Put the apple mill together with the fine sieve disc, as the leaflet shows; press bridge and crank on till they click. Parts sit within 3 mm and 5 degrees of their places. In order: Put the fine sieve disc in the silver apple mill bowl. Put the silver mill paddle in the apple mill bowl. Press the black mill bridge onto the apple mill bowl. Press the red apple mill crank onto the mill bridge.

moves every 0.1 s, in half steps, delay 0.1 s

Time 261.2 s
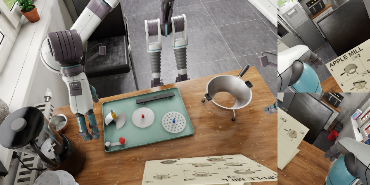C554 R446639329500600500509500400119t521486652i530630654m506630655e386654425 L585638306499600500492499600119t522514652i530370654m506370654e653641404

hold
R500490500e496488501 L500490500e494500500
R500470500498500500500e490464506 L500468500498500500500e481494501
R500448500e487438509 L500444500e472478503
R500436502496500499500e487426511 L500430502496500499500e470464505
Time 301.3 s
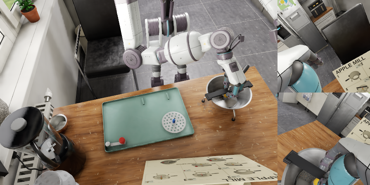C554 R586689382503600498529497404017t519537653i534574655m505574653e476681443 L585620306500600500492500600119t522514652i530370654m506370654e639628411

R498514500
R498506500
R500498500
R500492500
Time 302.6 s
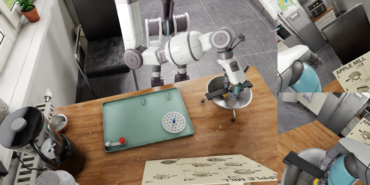C554 R585688381502600498529498404017t521537652i533575654m509575653e476681442 L585619306499600500492500600119t522514652i530370654m506370654e639628410

hold
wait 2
Rt503522493i499489496m499489496
R501498502t501500500i500499500m500499500
Rt500499500i500501500m500501500
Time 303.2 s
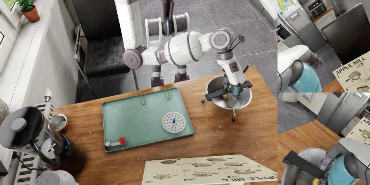C554 R585689381502600498529498404018t520537652i533575655m509575654e476681443 L585619306500600500492500600119t522514652i530370654m506370654e639628410

R501494502
R500476502t500500499i499501499m500500499e503494486
R494456500m500500499
R477442494502506500500t500496500i500504500m500504499
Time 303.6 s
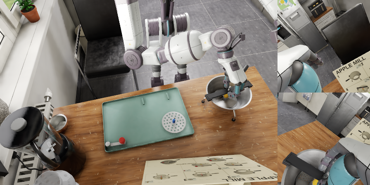C554 R585686382502600498529497404021t520535652i533577654m509577654e476680442 L585620306499600500492500600119t522514652i530370654m506370654e639628410

R455440484502514500500t500493500i500509500m500509500
R428450473502524500500t501491501i501512500m500512501
R404466465500530502500m500509501e467498493
R390488461501534502500e452502502
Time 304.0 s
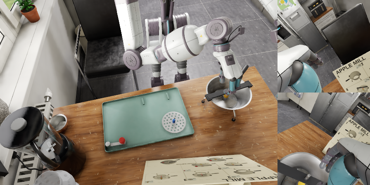C554 R574675378503600499517498401038t521528653i533587654m509587654e476679439 L585620306499600500492500600119t522514652i530370654m506370654e639628410

R387500458501534502500i500502500m500502500e447502507
R389512459501534502500e447504515
R388520461499534504500e446504519
R390524461499536504500e447504521
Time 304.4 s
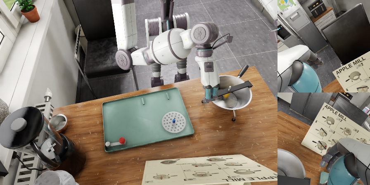C554 R552675370502600499493499400044t521525653i533590654m509590654e466680441 L585619306499600500492500600119t522514652i530370654m506370654e639628410

R390526461500536502500e451502522
R388528461500534502500e451502522
R388530461501534502500e453502521
R390528461501534502500e458500518
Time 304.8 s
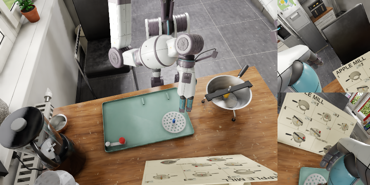C554 R529680362501600499469499405044t521525653i533590654m509590654e455681446 L585620306499600500492500600119t522514652i530370654m506370654e639628410

R391524459500534502500e461496517
R392528462500534502500e463496517
R392530462500534502500e465498514
R392526462500534502500e470496511
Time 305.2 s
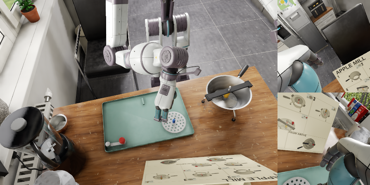C554 R507686353501600499447500415044t521525653i533590654m509590654e447680450 L585620306499600500492500600119t522514652i530370654m506370654e639628410

R390528461500534502500e473496508
R390526461499534504500e476494504
R392530464501534502500e479496503
R394528462500534502500e482494497
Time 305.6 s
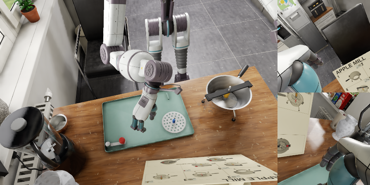C554 R484691345500600500428500430044t521525653i533590654m509590654e441680451 L585620306499600500492499600119t522514652i530370654m506370654e639628410

R396528461500532502500e485494496
R406530465500528502500e487494495
R421526471500524502500e489494493
R443524481500520502500
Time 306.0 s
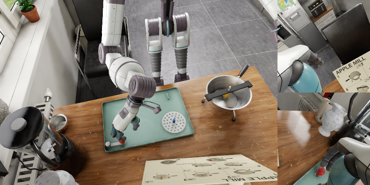C554 R464697338501600500415501448044t521525653i533590654m509590654e438679451 L585620306499600500492500600119t522514652i530370654m506370654e639628410

R464520489500514502500
R481514493
R489508495
hold
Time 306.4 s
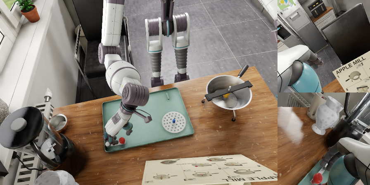C554 R456701335500600500411500455044t521525653i533590654m509590654e437678450 L585620306499600500492500600119t522514652i530370654m506370654e639628410

hold
hold
R498514500
R498530500500502500500
R498540501
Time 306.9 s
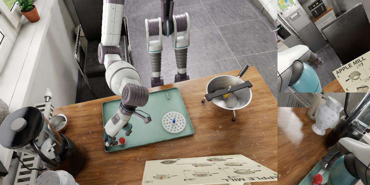C554 R456702335500600500411500455044t521525653i533590654m509590654e437678450 L585619306499600500492500600119t522514652i530370654m506370654e639628410

R498538500
R498530500
R500522500
hold
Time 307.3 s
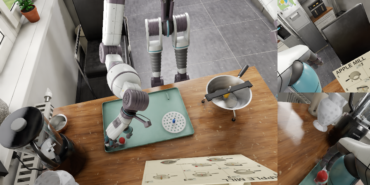C554 R455709335500600500410500456044t521525653i533590654m509590654e438679452 L585620306500600500492500600119t522514652i530370654m506370654e639628410

hold
R500500500
hold
Rt500502500m500499500
Rt500506500i500496500m500495500
Rt500509500i500493500m500492500
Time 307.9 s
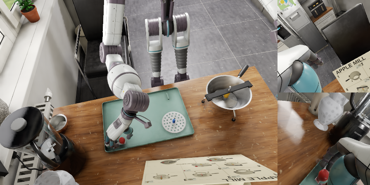C554 R456711335500600500410500456044t521526653i533590654m509590654e439679453 L585620306500600500492500600119t522514652i530370654m506370654e639628410

Rt500511500i500490500m500489500
Rt500510500i500489500m500489500
Rt500509500i500490500m500495500
Rt500501499i500501500m499499499
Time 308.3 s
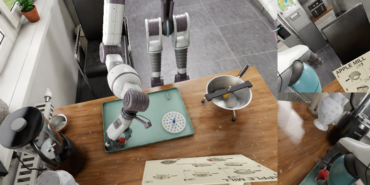C554 R456711335500600500410500456024t521536653i533580654m509580655e439679453 L585620306499600500492500600119t522514652i530370654m506370654e639628410

Rt501509497i499499499m499496498
R500500500t502514495i499497498m499493497
R500490500500498500500i499495498
R501478502498496500500t501514496i499493498m500491497e486494498
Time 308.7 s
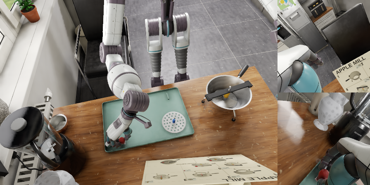C554 R456711335500600500410500456021t522538653i533579654m509580654e439679453 L585620306499600500492500600119t522514652i530370654m506370654e639628410

R506470510498486500500
R508470517500476500500
R512480524502468500500t500514496i499493498m500490496
R512488524500464500500t500516495i499492498m499489496
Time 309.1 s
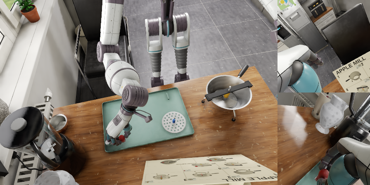C554 R457706337500600500415499447020t522538652i533579654m509579655e434678454 L585620306499600500492500600119t522514652i530370654m506370654e639628410

R514496524500462498500t500519494i499490497m499488495
R512500526500462498500t500520494
R512500524500462498500m500488495
R512500524500462498500e444480531
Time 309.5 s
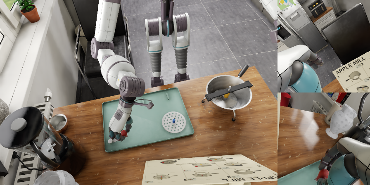C554 R459704342499600500432500427019t522539652i534578654m508579654e425676461 L585620306499600500492500600119t522514652i530370654m506370654e639628410

R512498524499462498500e443478529
R512500526499462498500e445476529
R514502526500462498500e449476528
R514498524500462500500e448472524
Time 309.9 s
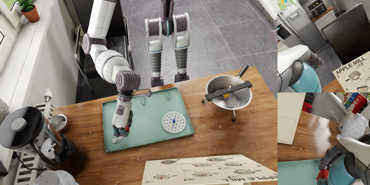C554 R462705347500600500454500411019t522539652i534578654m509579654e414672468 L585620306499600501492499600119t522514652i530370654m506370654e639628410

R512500524500464498500e449470522
R512502526500464498500
R512500524500462498500
R512498524500462498500
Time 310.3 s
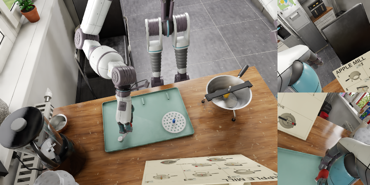C554 R465704352499600500479500402019t522539652i534578654m509579654e404666472 L585620306499600500492500600119t522514652i530370654m506370654e639628410

R512500526500462498500
R512500524500462498500
R512500524500462498500
R512500524500462498500
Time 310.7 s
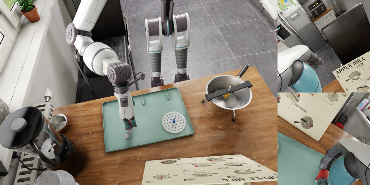C554 R468704358499600500507500400019t522539652i534578654m509579654e394659474 L585620306499600500492500600119t522514652i530370654m506370654e639628410

R512504526500462498500
R512508524500464498500
R511518521500468498500
R508526517500474498500
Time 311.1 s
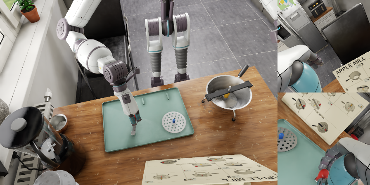C554 R470705363499600500530500405019t522539652i534578654m509579654e385651474 L585620306499600500492500600119t522514652i530370654m506370654e639628410

R504530509500484498500
R501522502
R500514500
hold
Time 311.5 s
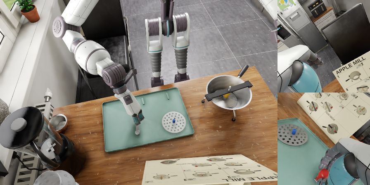C554 R472710365500600500545500411019t522539652i534578654m509579654e383648473 L585620306500600500492500600119t522514652i530370654m506370654e639628410

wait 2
Rt500510497i499496499m500494498
R500498500t500501500i500499500m500499500
Rt500499500i500501500m500501500
R500496500i500501500
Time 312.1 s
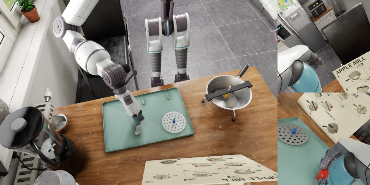C554 R472711365500600500545499411021t522537653i534578654m509579654e383648474 L585620306499600500492500600119t522514652i530370654m506370654e639628410

R500484500t500500499i500501500m500501500
R500470498t500499500i500501500m500501500
R502458490t500495500i500505500m500505500
R503456480500502500500t500492501i500508501m500508500
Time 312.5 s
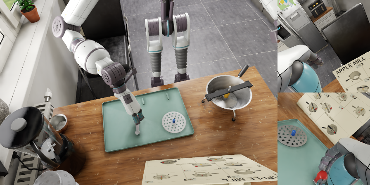C554 R472708365500600499545499411023t522536652i534579654m509580655e382647473 L585619306500600500492500600119t522514652i530370654m506370654e639628410

R507468456500504500500
R508488436502506500500i500505500
R509502432502506500500
R509506440500506500500
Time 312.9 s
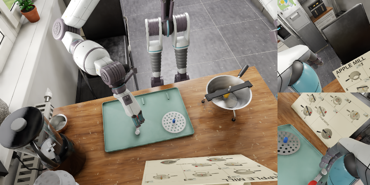C554 R473701357500600500542500409038t522529653i534587655m509588655e385649466 L585619306500600500492500600119t522514652i530370654m506370654e639628410

R505508456
R503508472498504500500
R501506488
R501504496
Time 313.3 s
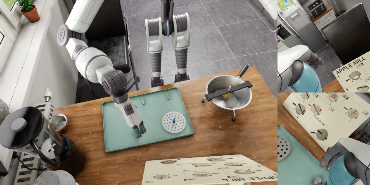C554 R475703347500600500539500408039t522528653i534588654m509588655e390653460 L585620306500600500492500600119t522514652i530370654m506370654e639628410

hold
hold
R497518497500506500500
R493534496500510502500
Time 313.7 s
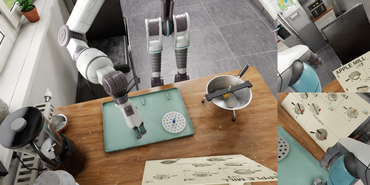C554 R475704347500600500539500408039t522528653i534588654m509588655e391653460 L585620306499600500492500600119t522514652i530370654m506370654e639628410

R494548499501510502500
R496546499
R500540500500502500500
R500528500
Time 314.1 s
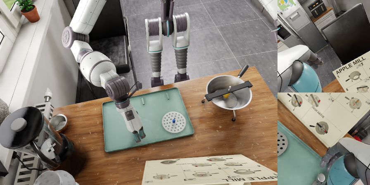C554 R473713346499600501533501406039t522528653i534588654m509588655e394657461 L585620306499600500492500600119t522514652i530370654m506370654e639628410

R500514500
hold
hold
hold
Rt500503500m500498500
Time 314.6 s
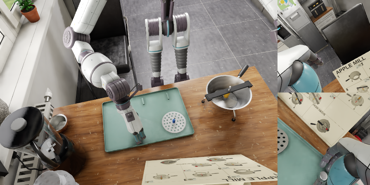C554 R474715346500600501533501406039t522528653i534588654m509588655e395658462 L585620306499600500492500600119t522514652i530370654m506370654e639628410

Rt500507500i500496501m500494500
Rt500510500i500493501m500491500
Rt500513500i500490500m500489500
Rt500513500i500489500m500489500
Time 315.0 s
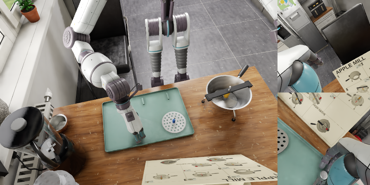C554 R473715346500600501533501406030t522532654i534584655m509581655e395658462 L585620306499600500492500600119t522514652i530370654m506370654e639628410

Rt500507499i500493499m500499499
Rt500507499i499494500m500501499
Rt500510497i499495499m500494498
Rt503527491i498488496m499485495
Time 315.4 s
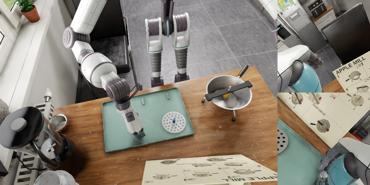C554 R474715346500600501533501406018t521539654i534576655m509579654e395658462 L585620306499600500492500600119t522514652i530370654m506370654e639628410

Rt505540482i497480492m499478491
R500502500t506543479i496478491m498477489
R506492501498496500500
R517478504498492500500t505541480
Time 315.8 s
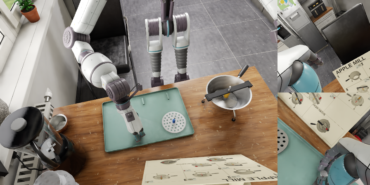C554 R474715346500600500533501406011t522543653i535574655m508575654e395658462 L585620306499600500492500600119t522514652i530370654m506370654e639628410

R533466508500486500500t504537483i496481492m501480490
R548462514500478500500t503530487i496483493m502484493
R563462520502470500500t502527490i496485494m502486494
R576460524502466500500t502529489i496484494m500485493
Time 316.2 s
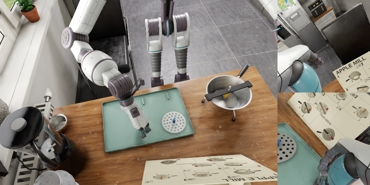C554 R481709349499600499545500411011t522544653i535575655m508575655e394656459 L585619306500600500492500600119t522514652i530370654m506370654e639628410

R581460523500464498500t502530487m500484492
R582462525500462498500t502531487
R582462525502462499500t502529488
R584462526502460499500t502530488
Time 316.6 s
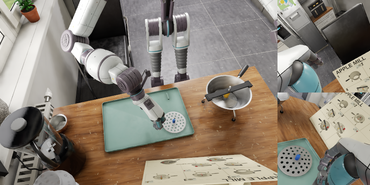C554 R498701354499600499567500425011t522543653i536575655m508575655e396655452 L585620306500600500492500600119t522514652i530370654m506370654e639628410

R584464526502460499500
R582466525502462499500
R583466523502462499500
R583466523502462499500
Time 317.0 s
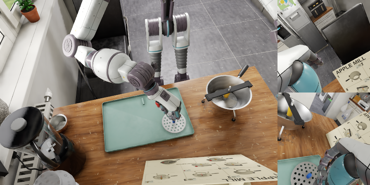C554 R515693359499600499584500446011t522543653i536575655m508575655e402655441 L585620306500600500492500600119t522514652i530370654m506370654e639628410

R582466525502462500500
R584466526500462498500
R585466524500462498500
R583466523502462500500
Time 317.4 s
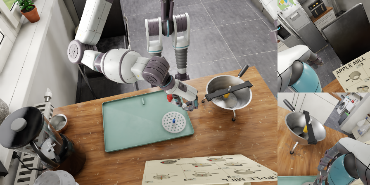C554 R532686365500600499596500471011t522543653i536575655m508575655e411655430 L585620306500600500492500600119t522514652i530370654m506370654e639628410

R582466525502462500500t501529488i495484494
R582466525502462499500
R582468525502462499500
R582468525502462500500
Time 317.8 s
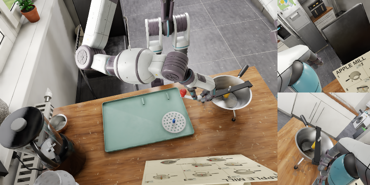C554 R549680370500600499600500499011t522543653i535575655m508575655e424654417 L585620306500600500492499600119t522514652i530370654m506370654e639628410

R582470525500462500500t501531487i496483493m500483492
R582470525500462500500
R582474525502462500500
R583476523502464500500
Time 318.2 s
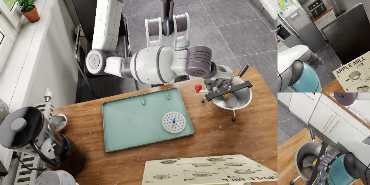C554 R566674375500600499597501526012t522543653i534575654m509575655e440652406 L585620306500600500492499600119t522514652i530370654m506370654e639628410

R580484525500464498500t501533486i496482493m499483491
R573492523500466498500
R549506517500476500500
R529516509500486500500
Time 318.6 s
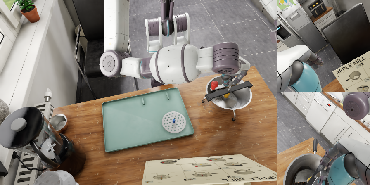C554 R581671380500600500587500549012t522543653i534575654m509575654e458649398 L585620306500600500492499600119t522514652i530370654m506370654e639628410

R512518503t501534485m499481491
R506510501
R502502500500500500500
hold
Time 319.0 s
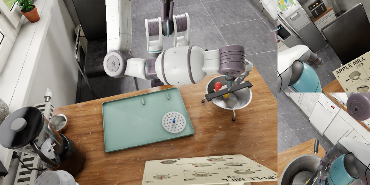C554 R584674381500600500585500553012t522543653i535575654m510575655e462649398 L585619306500600500492500600119t522514652i530370654m506370654e639628410

hold
hold
R500502502500496500500t501533486m498482491
R500506502500494500500
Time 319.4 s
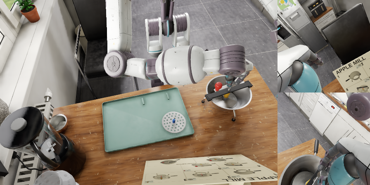C554 R584674381500600500585500553012t522543653i535575654m510575655e462649398 L585620306499600500492500600119t522514652i530370654m506370654e639628410

R500512502500494500500
R500516500
R500514500
R500510500
